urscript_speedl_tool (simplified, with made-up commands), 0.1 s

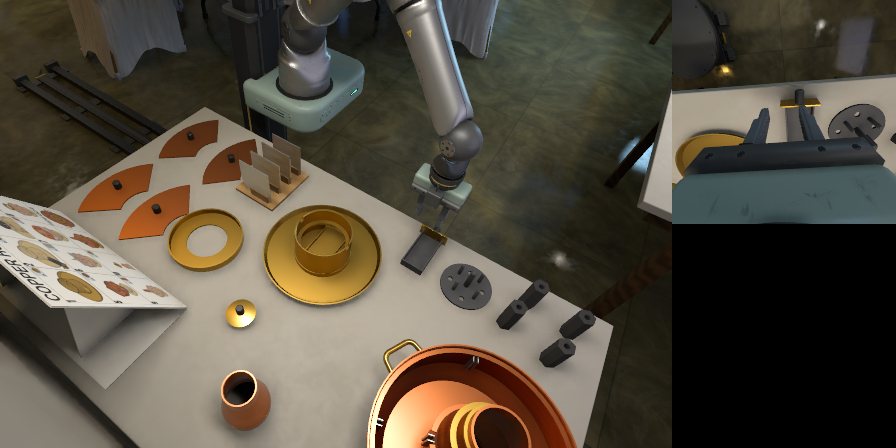R 253 691 564, -1 100 1, 83 1 -56, 42. Base. Camera 1456, 5 79 61, 100 -6 0

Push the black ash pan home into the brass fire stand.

speedl(in_tool([0.015, 0.064, 0.028, -0.06, 0.03, 0.15]), a=5)
rq_move(158)
set_base([0.000, 0.000, 0.00])
